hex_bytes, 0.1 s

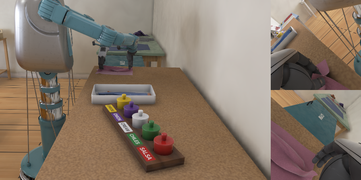R -25 418 1736, 0 100 0, 2 0 100, 50, tips 15 14 125, 21 79 126, 4 80 125. L -216 428 1731, 0 100 0, 1 0 100, 0, tips 21 -46 122, 21 -61 124, 8 -48 126. Base. Camera 458, 1 32 95, 100 -3 0

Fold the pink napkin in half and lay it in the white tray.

81D81280B800800800787800800800800800800800800800800800800800800800FFF800800800800800800800800800800800800
